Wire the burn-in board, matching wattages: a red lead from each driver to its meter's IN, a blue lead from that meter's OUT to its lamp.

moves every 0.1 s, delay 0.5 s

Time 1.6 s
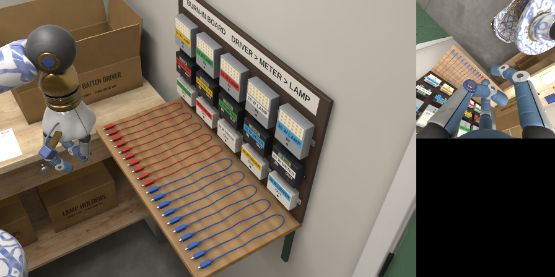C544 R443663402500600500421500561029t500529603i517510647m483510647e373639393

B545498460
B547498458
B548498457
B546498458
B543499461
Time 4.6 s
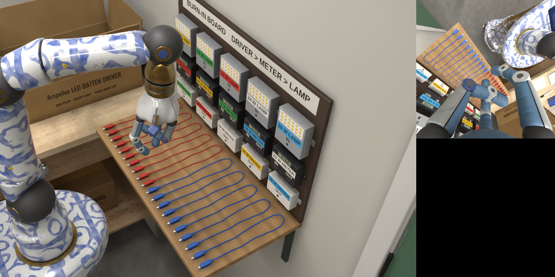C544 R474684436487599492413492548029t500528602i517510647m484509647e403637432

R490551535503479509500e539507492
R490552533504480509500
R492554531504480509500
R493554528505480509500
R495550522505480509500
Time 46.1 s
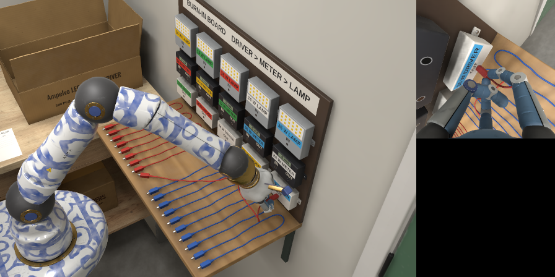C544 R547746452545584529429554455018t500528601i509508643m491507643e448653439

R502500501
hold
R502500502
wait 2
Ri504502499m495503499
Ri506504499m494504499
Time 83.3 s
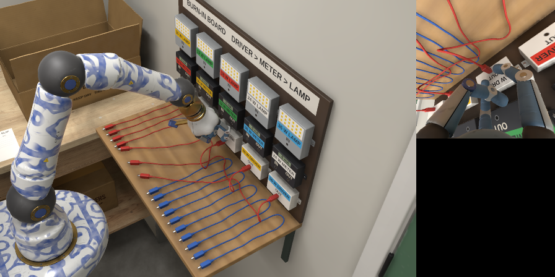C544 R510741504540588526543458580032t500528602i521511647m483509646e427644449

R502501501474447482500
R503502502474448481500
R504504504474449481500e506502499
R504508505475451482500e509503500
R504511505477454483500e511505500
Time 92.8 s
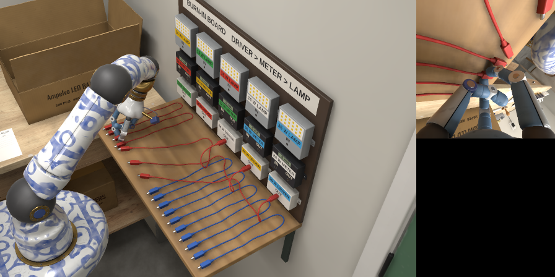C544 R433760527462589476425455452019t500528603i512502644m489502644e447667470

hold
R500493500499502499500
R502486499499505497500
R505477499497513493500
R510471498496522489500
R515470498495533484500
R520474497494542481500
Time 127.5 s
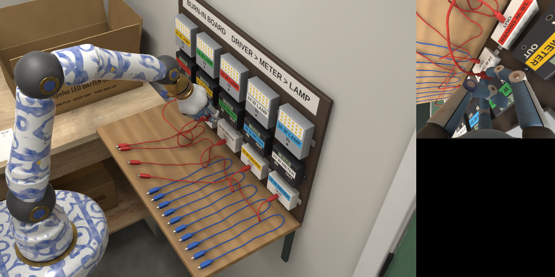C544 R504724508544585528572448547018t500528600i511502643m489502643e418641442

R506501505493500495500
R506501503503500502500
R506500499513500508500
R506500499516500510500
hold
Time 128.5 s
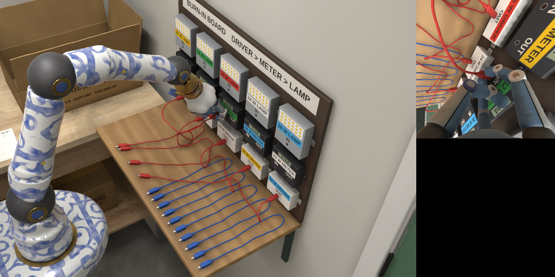C544 R510725512541585534572447544018t500528600i512499642m489499642e425643444

hold
Rt500500498i506504499m494504499
hold
Rt500500499i506504499m494504499
Ri507505500m492506501
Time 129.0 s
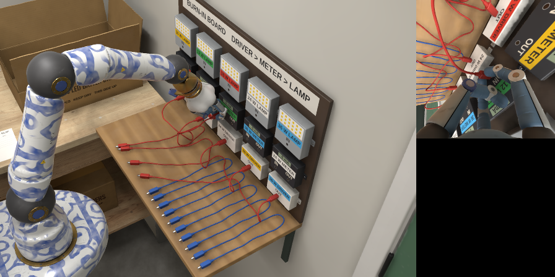C544 R510724512544584530570446547018t500528600i512499642m489498642e423643445

Rt500500501i503506504m496506504
Rt500500501i498504503m501504503
Rt500500501i495502502m504502502
Rt500500502i497501502m506502502
Rt500501502i500501502m508502501
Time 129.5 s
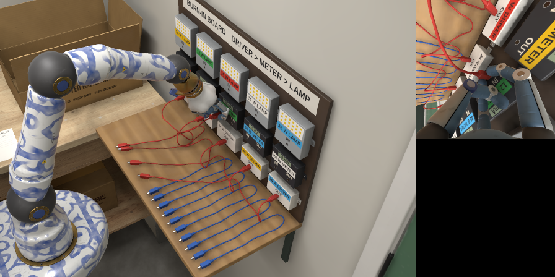C544 R511725513545584530570446547023t500528598i516502641m485501640e424643445

Rt500501502i501501502m508502501
Rm505503501
Rm499504503
R500499500499499501500i499501501m493505503
R497495498496498504500m489505502
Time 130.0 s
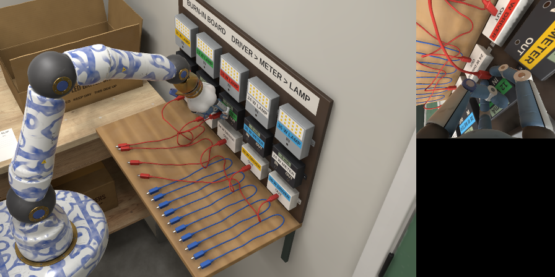C544 R511725513545584530570446547027t500528600i517508644m483507644e424643445

R494490496492494505500m490502500
R492486494487482499500m491500498
R491485493484469492500m499499499
R491487492480457487500m504499500
R491491493478450484500m506499501
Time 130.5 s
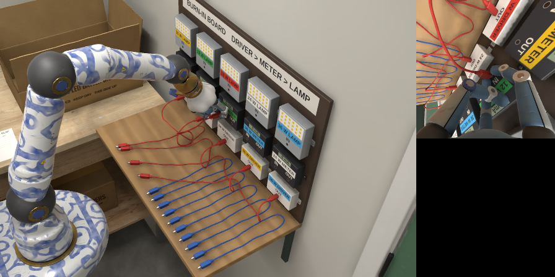C544 R510724512544585530570447547026t500529602i517509646m488509647e424643445

R492495494476447483500
R493497494475447483500
R496498496475447482500
R499499499475447482500
R501500501475447482500
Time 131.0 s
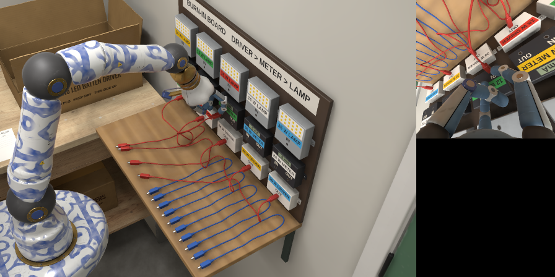C544 R507719510539588526548456576032t500529602i517510647m478510646e422641442

R502501502474448482500
R503503503474448481500
R504506504474448481500
R505510504475451482500
R505513505477456483500
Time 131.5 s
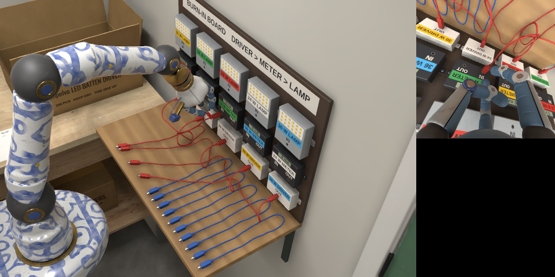C544 R504717507542587527453495588029t500529602i517510647m483509647e418640438

R504514505482465486500
R504513504487474490500
R503508502493486495500
R501503501497495498500
hold
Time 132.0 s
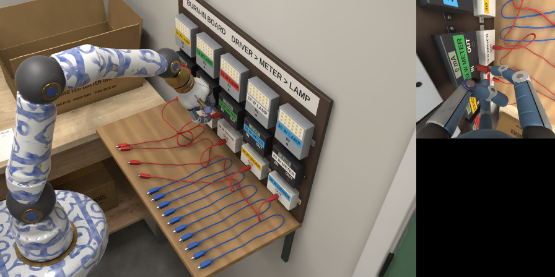C544 R505718509544585529411544507029t500529602i516510647m483509647e421641438

hold
Ri493496500m507496500
Ri486492493m514492493
Ri486492492m514492492
Ri487492492m514493492
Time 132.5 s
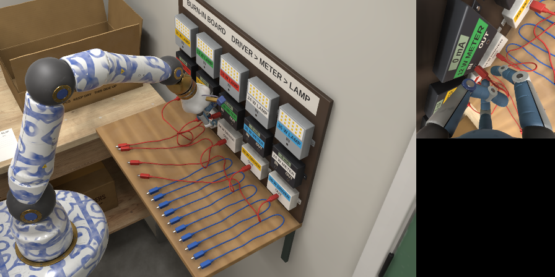C544 R507724511546584530430554454029t500529602i516510647m483509647e425642439

Ri486494491m514494491
Rm515496491
Rt500499498
Rt500499497m513496492
Rm512496493
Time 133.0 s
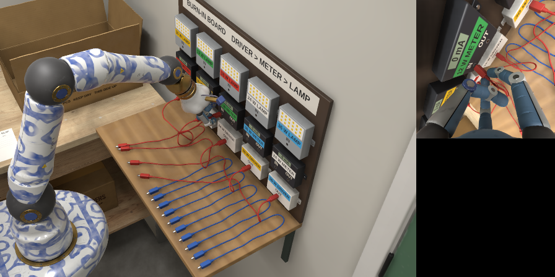C544 R507724511546584529430554454019t500529602i510505645m489505645e424642439

hold
hold
R504499501501500500500
R505499502
R507499504
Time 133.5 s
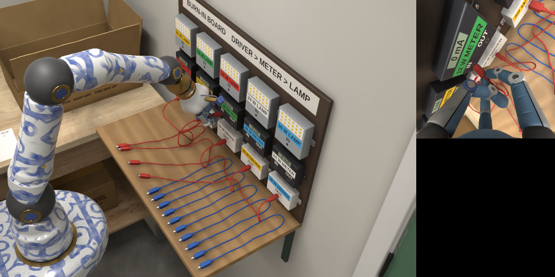C544 R506724510546584529430554454015t500528599i508504643m491504643e424642438

R509499505
R511499506
R511500506m510494494
Ri490492494
R504500503
hold
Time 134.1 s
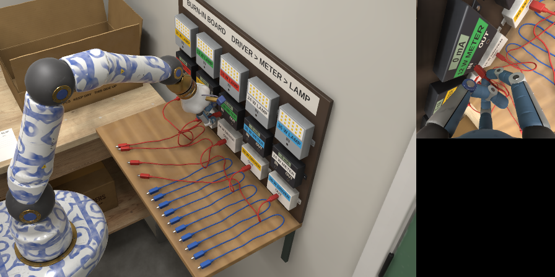C544 R507724511545584530429554455017t500528599i508506643m491507644e425642439

Ri490491493
Rt500500501
hold
Rt500500502i504502499m495502499
Rt500501502i506504499m494504499
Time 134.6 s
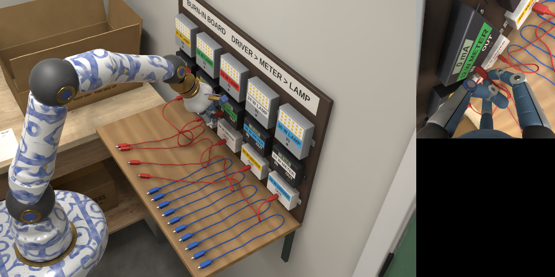C544 R509724511545584530429554455020t500528599i508509644m491510644e427643439

R503500502t500500501i507503499m493503499
Rt500500498i507502499m493503499
Ri507502501m496501501
Ri502499503m499498503
Ri498497502m502496502
Ri497496502m502496502
Rt500500501i499498502
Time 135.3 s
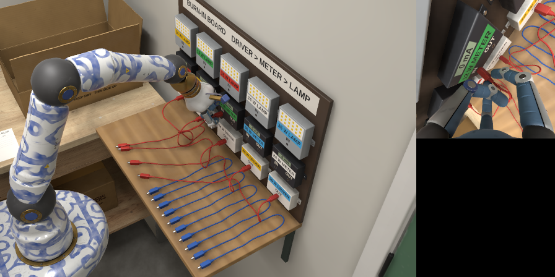C544 R510724512546584530430555455029t500528602i514512642m485513643e427643439

hold
Rt500500502m500500501
Rt500500502
hold
R499498500
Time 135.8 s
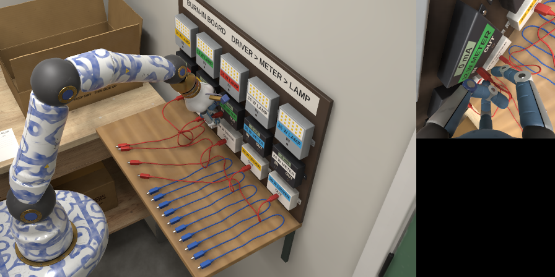C544 R509724512546584530430555455029t500528599i517511645m483511645e427643439

R496492498
R491485496500501501500
R478482495499501503500
R466483497498502507500
R454493501497503512500
R448504505496504517500
R445513508495505520500
R446518510494506522500
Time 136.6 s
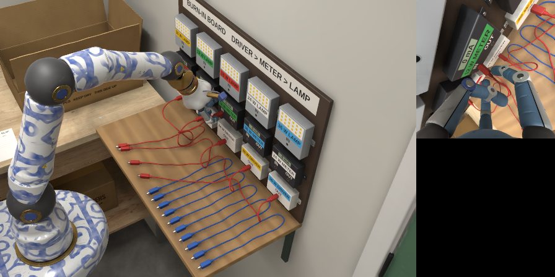C544 R507720511545584530429554455029t500528602i517510647m483510647e424642438

R447522510493506523500
R448524510492507523500
R448526509491507523500
R449528509491507523500
R451531508491506522500
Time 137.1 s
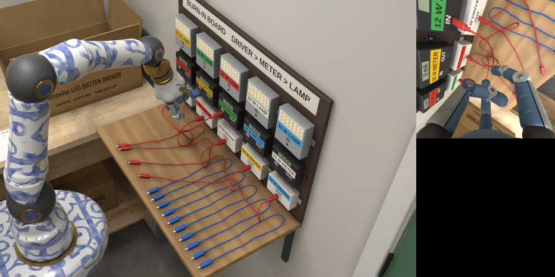C544 R481720512525594522415532458029t500528602i517510647m483510647e416639437

R453533506490506522500
R459533503490506521500
R468530501490506519500
R478525499492505515500
R487519498494504511500
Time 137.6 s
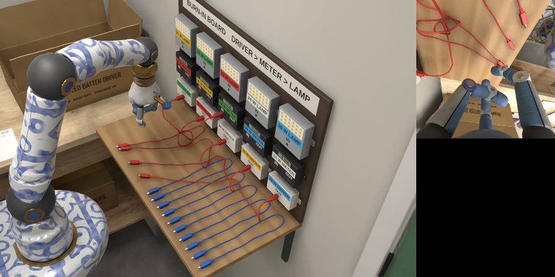C544 R454734516489599506406491468029t500528602i517510647m483510647e424642444

R494510498497502506500
R498503499
hold
hold
R493511500500498500500
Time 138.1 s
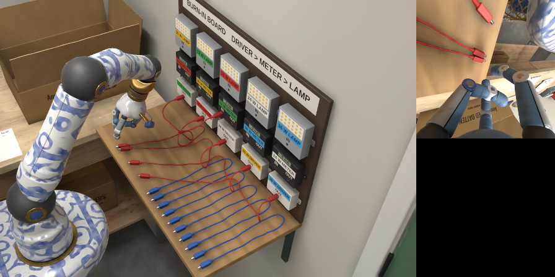C544 R436748516459591493411458481029t500528602i517510647m483510647e437651453

R487522500500497500500
R489524501500497500500
R496519502500498500500
R504512502
R509506502
R512502498
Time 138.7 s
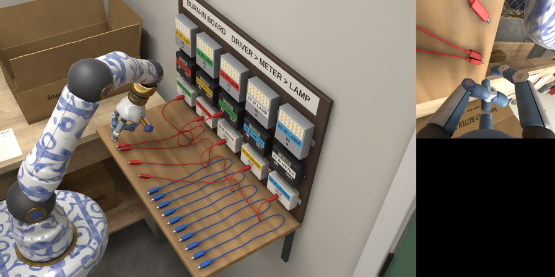C544 R435750516456589492412455483029t500528602i517510647m483510647e440653455

R512501495
R512500497
R511500501
R510500503
R507500503
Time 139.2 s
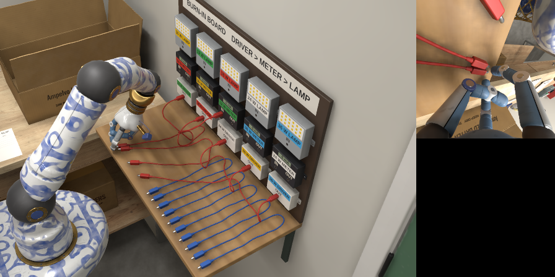C544 R432760517456589490413454480029t500528602i517510647m483510647e443657459

R504500502
hold
hold
hold
Ri490494496m510494496
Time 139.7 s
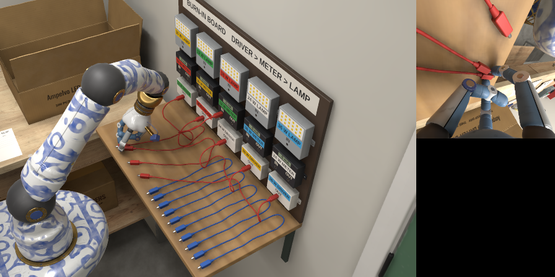C544 R438760516456589490413455480029t500528602i517510647m483510647e446658459

Ri487492493m513492493
Ri487492493m513492493
Ri487493492m513494492
Ri486496492m514496492
Rm514498493
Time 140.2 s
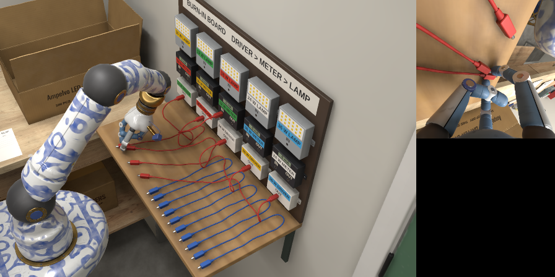C544 R440760517456589490413455480029t500528602i517510647m483510647e446659459

Rt500500498
Rt500499497i487498494
hold
hold
R500493501499502499500
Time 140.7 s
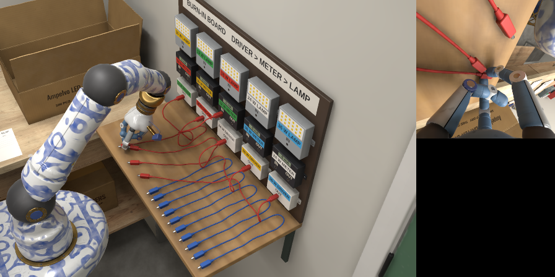C544 R440760517456589490413455480018t500528602i512503643m489502643e446659459

R500485502499505498500
R502473504497513495500
R504464508494522491500
R506461513492534486500
R508462518491543484500
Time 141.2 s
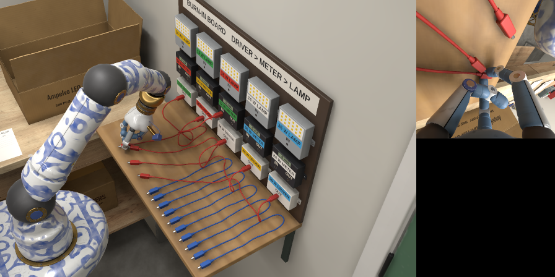C544 R440760517456589490413455480018t500527599i512503643m489502643e446659459

R510465521493549483500
R512468524495551484500
R513471526499551486500
R515473528502551487500
R516476530505552487500
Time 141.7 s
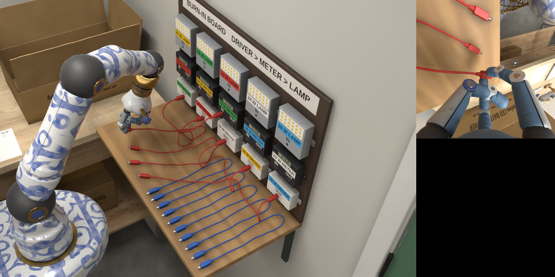C544 R442745521468595497407470520018t500527599i512503643m489502643e436651456

R517479531508552488500
R518483532512551490500
R520486532515551491500
R522491533518550493500
R523495533521548494500
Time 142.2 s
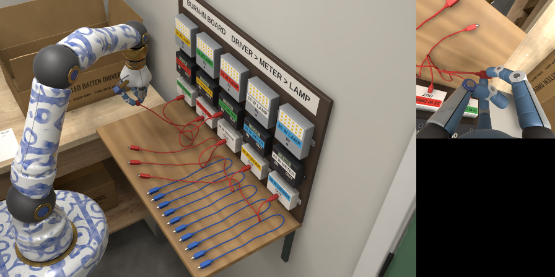C544 R450729535497600509455491589018t500527599i512503643m489502643e423646456

R524501530521543495500
R522506525520536496500
R517508517516526497500
R511507509511516498500
R505505503505508499500
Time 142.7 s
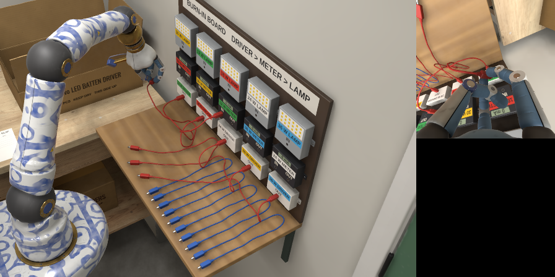C544 R460722552526594521539469587018t500527599i512503643m489502643e417647463

R502502500502503499500
hold
hold
R507500504500499500500
R513500508
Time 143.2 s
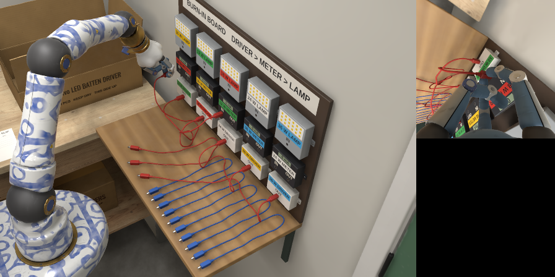C544 R470724562543586528572449547018t500527599i512503643m489502643e414650471

R514500508
R510500506499499499500
R507500505493499496500
R506502506490500493500
R506502505497500498500
